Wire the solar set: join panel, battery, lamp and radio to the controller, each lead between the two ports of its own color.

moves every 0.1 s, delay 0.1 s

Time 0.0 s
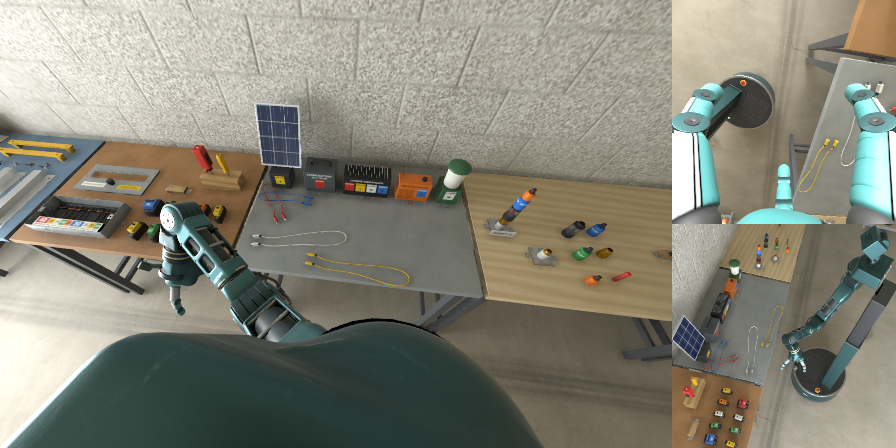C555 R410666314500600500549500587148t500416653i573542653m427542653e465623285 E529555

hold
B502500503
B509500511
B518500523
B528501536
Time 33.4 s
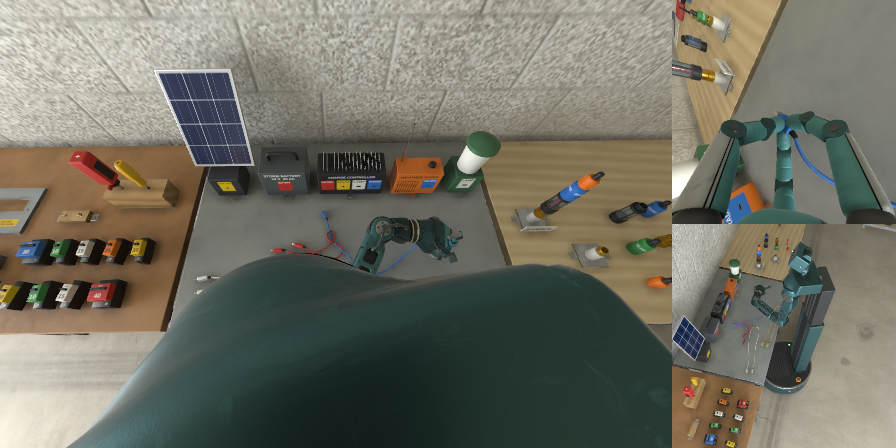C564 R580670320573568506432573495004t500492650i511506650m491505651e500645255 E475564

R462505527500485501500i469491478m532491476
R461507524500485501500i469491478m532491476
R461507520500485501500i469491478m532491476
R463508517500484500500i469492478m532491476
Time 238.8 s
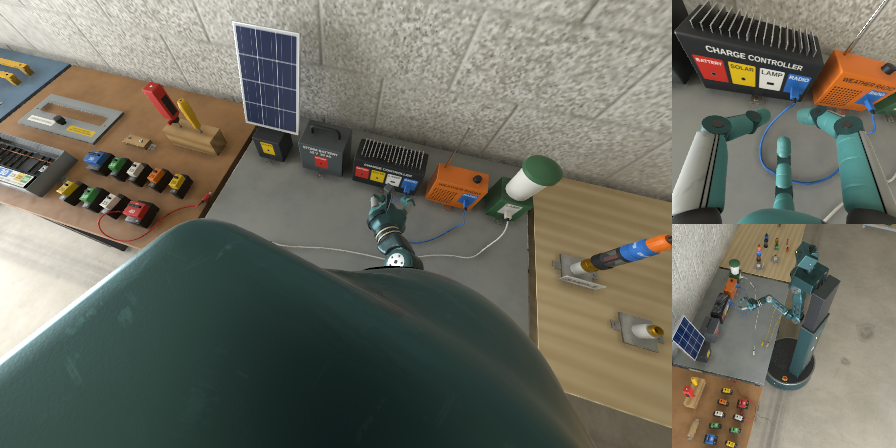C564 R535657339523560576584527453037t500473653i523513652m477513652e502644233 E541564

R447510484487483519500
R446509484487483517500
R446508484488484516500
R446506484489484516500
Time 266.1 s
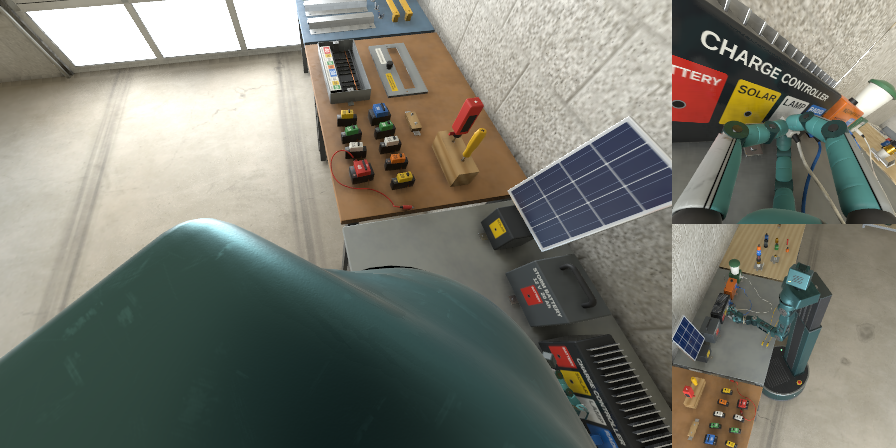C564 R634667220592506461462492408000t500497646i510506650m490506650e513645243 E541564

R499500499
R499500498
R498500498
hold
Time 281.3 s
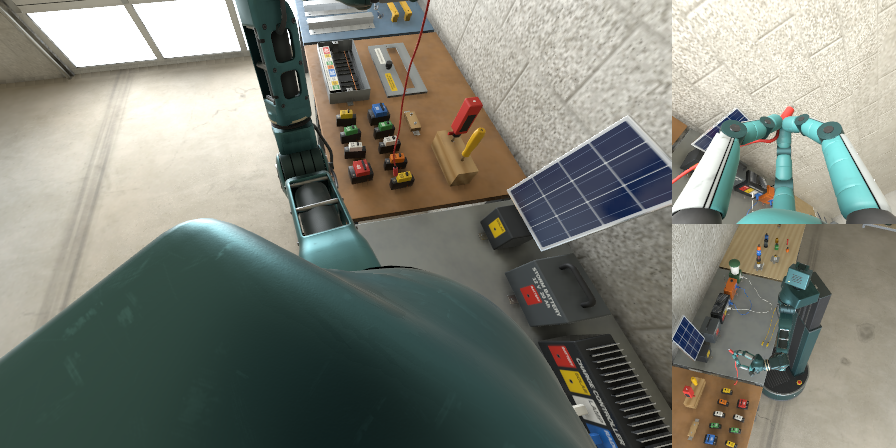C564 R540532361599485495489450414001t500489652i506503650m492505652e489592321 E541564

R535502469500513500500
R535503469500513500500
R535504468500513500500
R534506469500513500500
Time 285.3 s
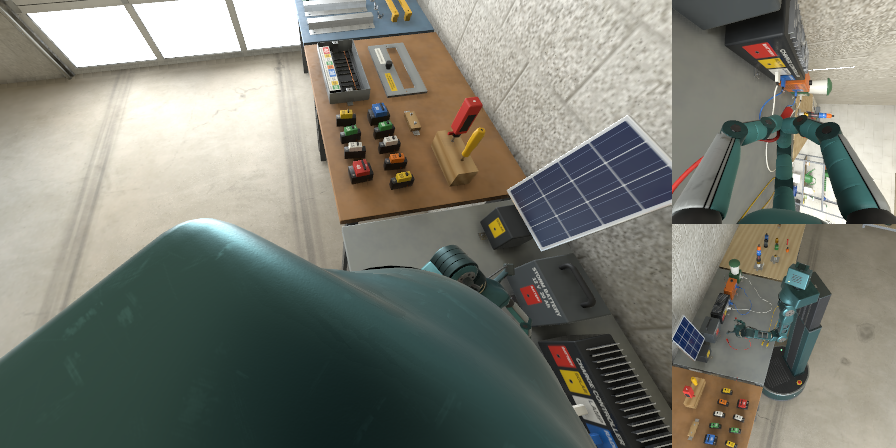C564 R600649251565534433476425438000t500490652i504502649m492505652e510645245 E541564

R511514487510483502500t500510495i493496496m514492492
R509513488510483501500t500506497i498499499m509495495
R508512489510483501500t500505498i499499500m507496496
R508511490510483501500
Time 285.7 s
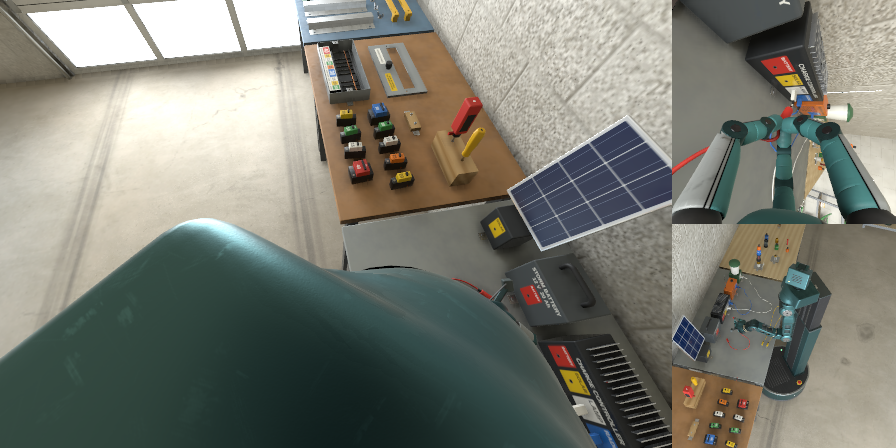C564 R604655246578544455494435425001t500489652i505503650m492505652e501645242 E541564

R509510490510483500500i498499499m508495496
R509511491509483500500
R510510491509482500500
R510510492509482500500
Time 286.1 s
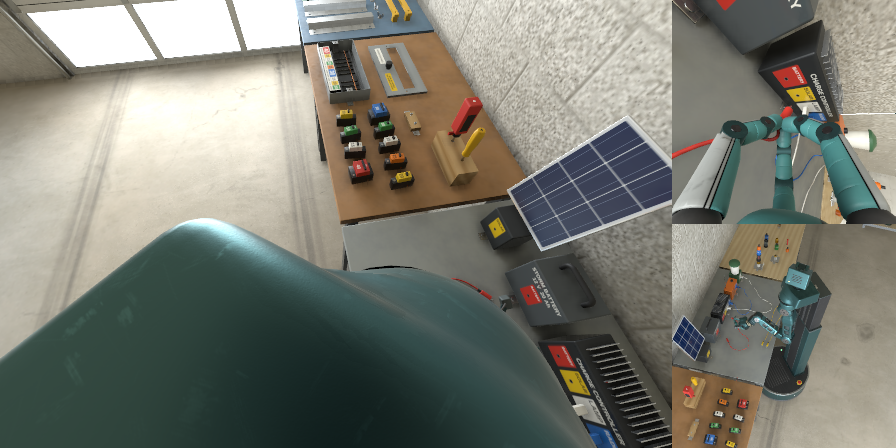C564 R608659243585549481513445417001t500489652i505503650m492505653e500645245 E541564

R510509492508483500500
R511509493507485501500
R510508495506487501500
R509507497505489500500
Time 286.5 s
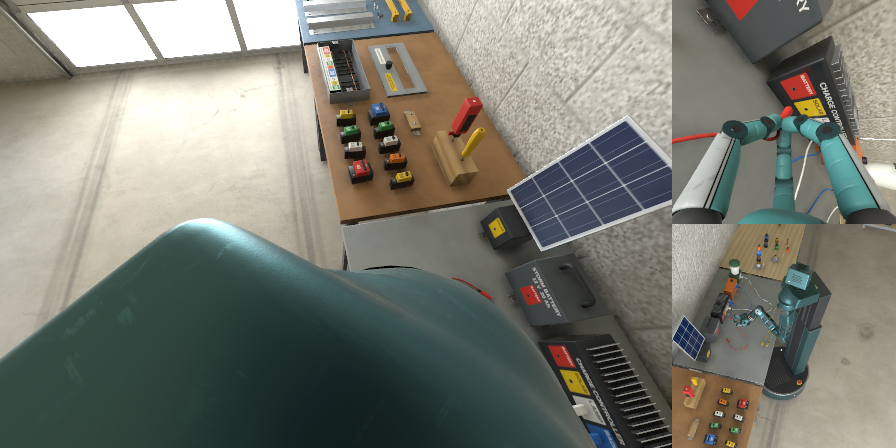C564 R613663241586550508533455417001t500489652i505503650m492505653e509645245 E541564

R508506498503491500500
R506504499501494500500
R504502500500497501500
hold
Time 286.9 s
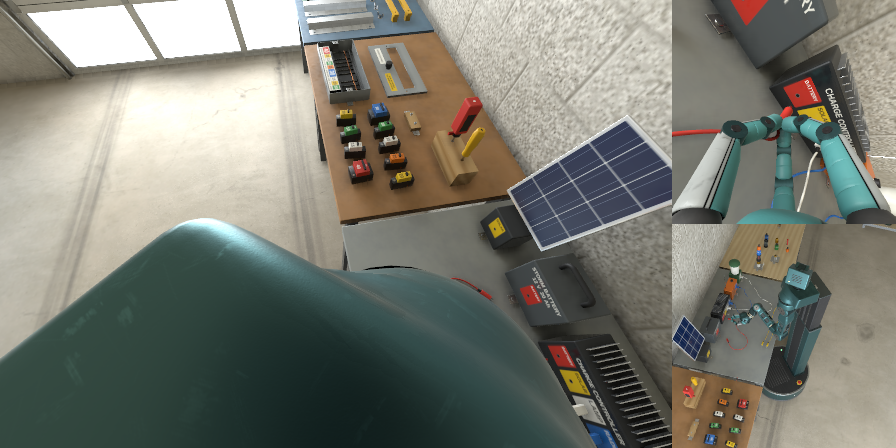C564 R615664241586549515539457419001t500489652i505503650m492505653e514645243 E541564

hold
hold
R503500501500500499500
R507500502500501499500
R510499503500502499500
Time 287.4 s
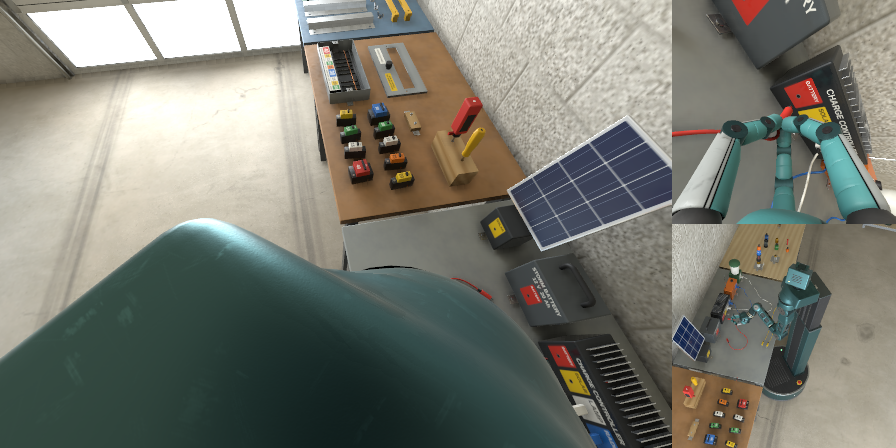C564 R616665241586549515539456419001t500489652i505503650m492505653e515645242 E541564

R510499503500502499500
R509499502
R508500502500501500500
R507500502500501500500
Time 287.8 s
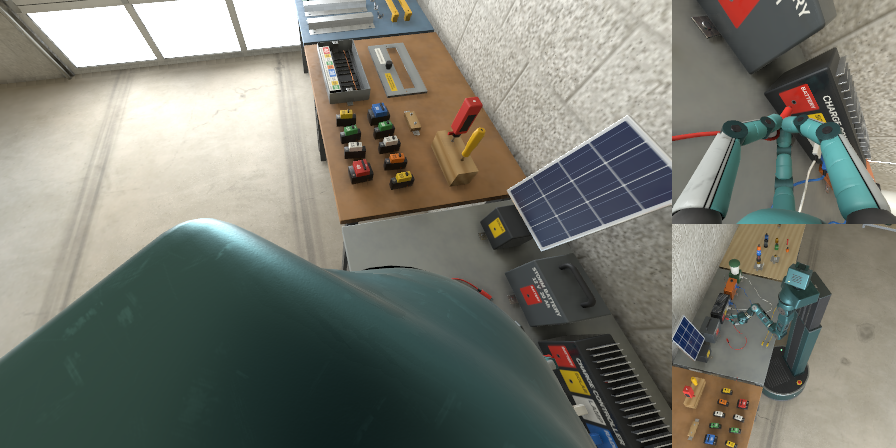C564 R620664242587548513537456418001t500489652i505503650m492505653e517645242 E541564

R505500501
R504500500
R503500500
R502500500
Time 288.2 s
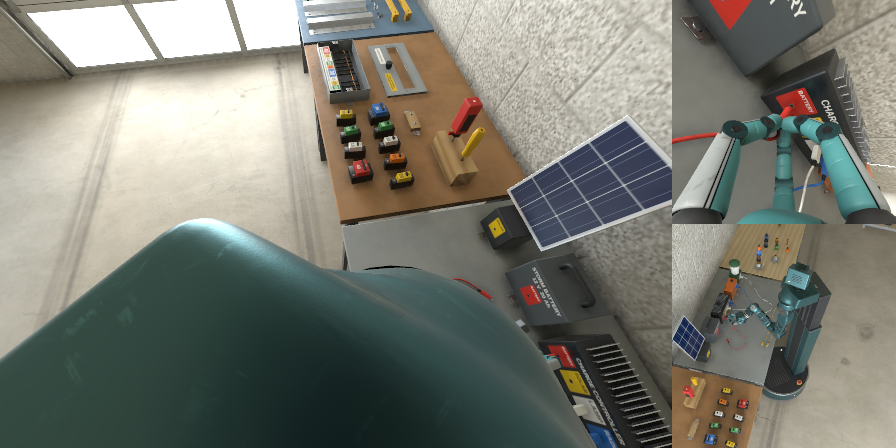C564 R622664242587548512536456418001t500489652i505503650m492505653e518645241 E541564

hold
R501501500
R502501499
R502502499t500507497i497498498m509495495
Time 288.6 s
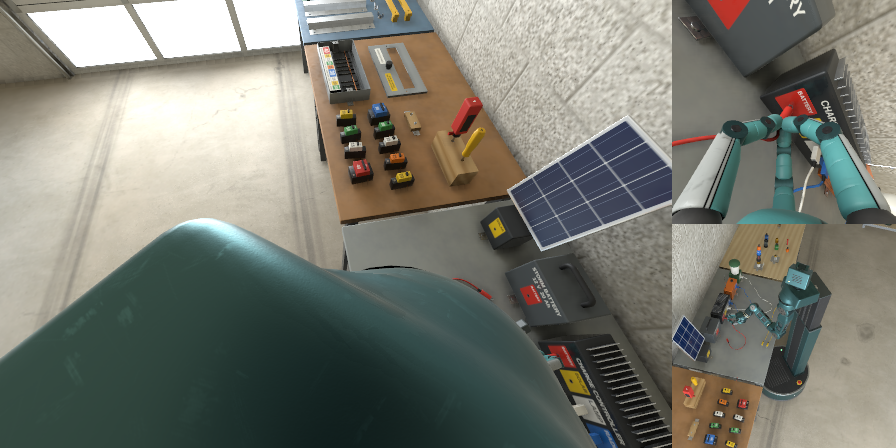C564 R622664242587548513536456418001t500489652i505503650m492505653e518645241 E541564

Rt500508496i495497497m511494494
R501500500t500509496i493496496m513493493
R502498501t500510495i492495495m514492491
Rt500512494i491495494m516491490
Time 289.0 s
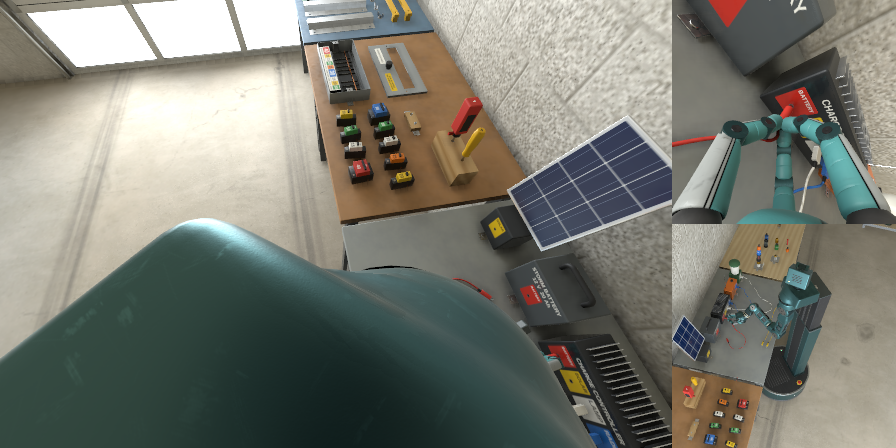C564 R623665242587548512536456418000t500490652i504502650m492505653e519645241 E541564

R503499501t500513493i489494493m517490489
R503500501
hold
hold
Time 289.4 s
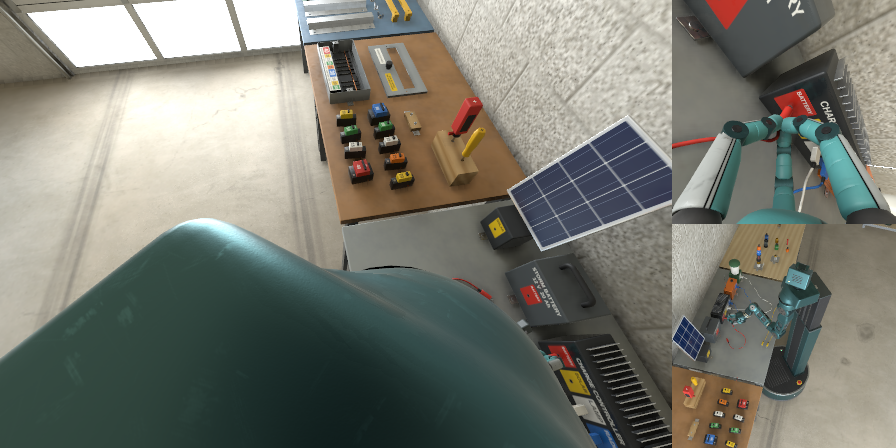C564 R623664242587549512536456418000t500490652i504502649m492505652e519645241 E541564

R503500500
R504500501
R504500501
hold
hold
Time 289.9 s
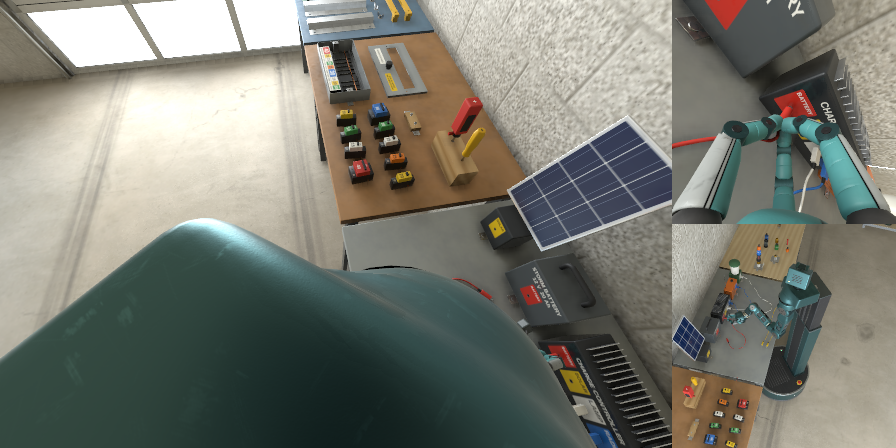C564 R623664243586549512536456418000t500490652i504502649m492505652e519645241 E541564

R501500500
R498500499
R494500499
R490500498t500509496i494497497m512493493
R487500498t500507497i496498498m511494494
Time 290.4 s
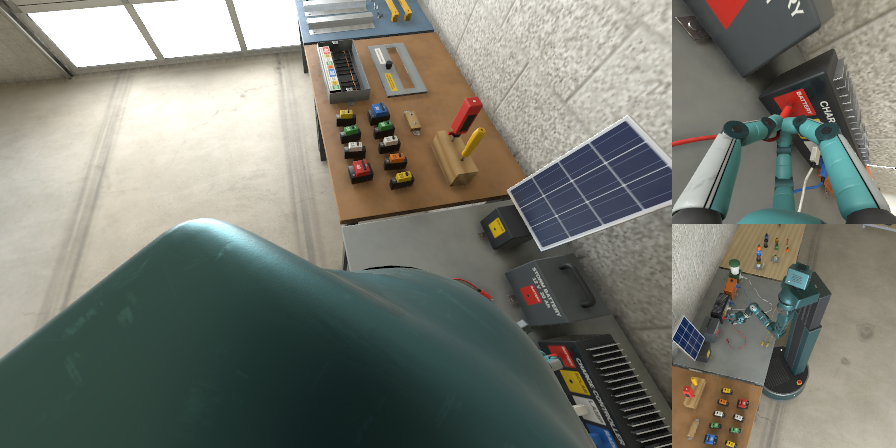C564 R622664242587548512536456418000t500490652i504502649m492505652e517645241 E541564

R487499498t500506497i497498498m509495495
R491500499i497499498
R494501499
R497501499
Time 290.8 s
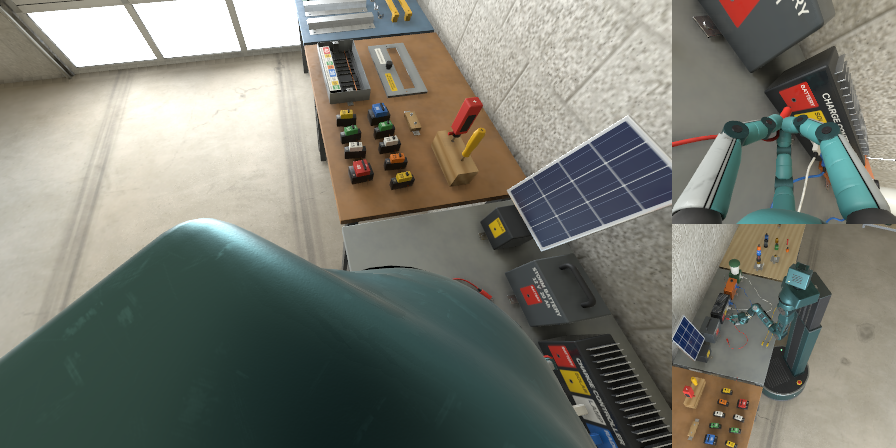C564 R618664241587548513536456418000t500490652i505503650m492505653e514645243 E541564

hold
hold
hold
R503500501500501500500
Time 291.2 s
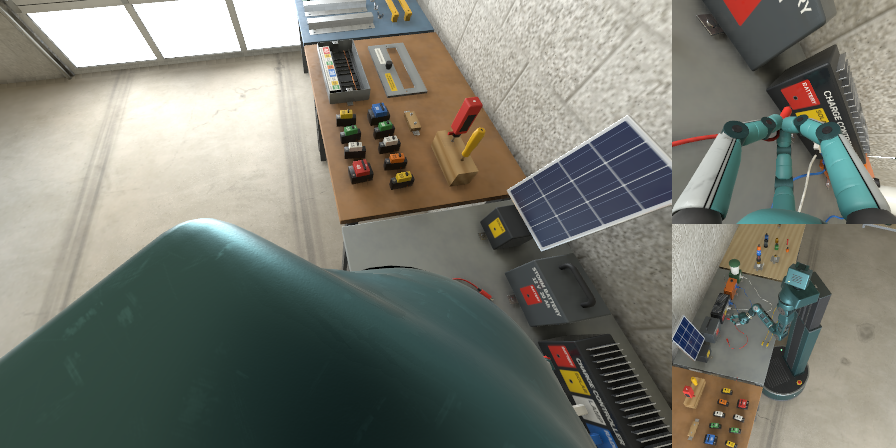C564 R617664241587548513536456418000t500490652i505503650m492505653e514645243 E541564

R506500502500502499500
R508499502
R508499502500501499500
R507499502
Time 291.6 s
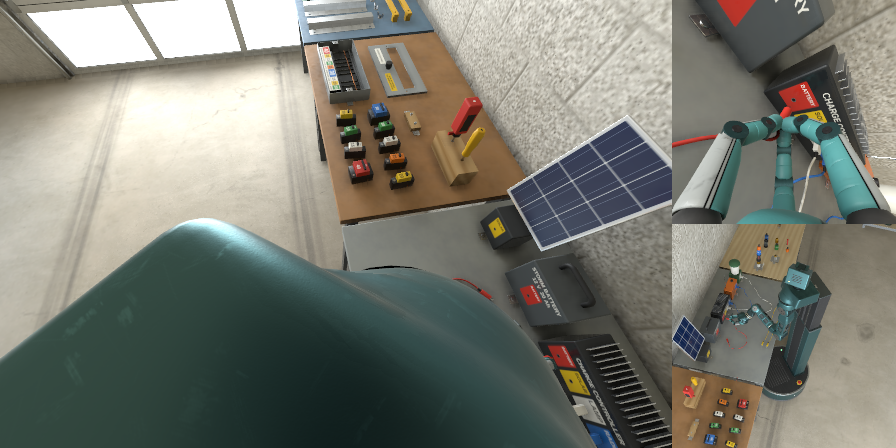C564 R619664242587548511534456417000t500490652i505503650m492505653e515645242 E541564

R506500502500501500500
R505500501
R504500501
R504500500
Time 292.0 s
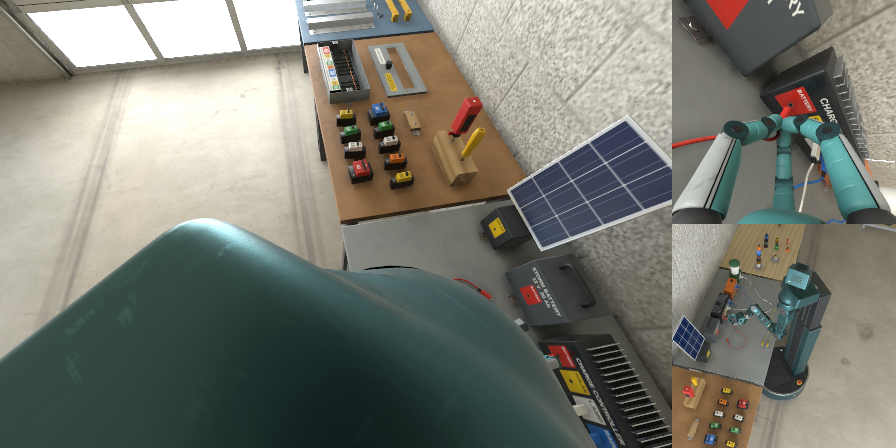C564 R622664242587547510533456417000t500490652i505503650m492505653e516645242 E541564

R503500500
R503501500
Rt500507497i495497498m511494494
R502501499t500509496i494496497m512493493
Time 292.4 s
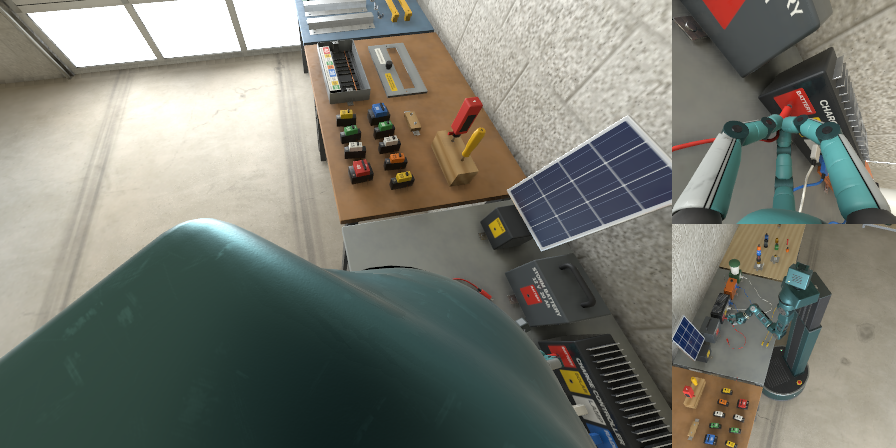C564 R623664242587548510534456417000t500490652i505503650m492505653e517645242 E541564

R502501499t500510495i492495495m514492492
R503502499t500511494i491495494m516491490
R503502499t500512493i489494493m517490489
R502500500t500513493i489494492m518490488
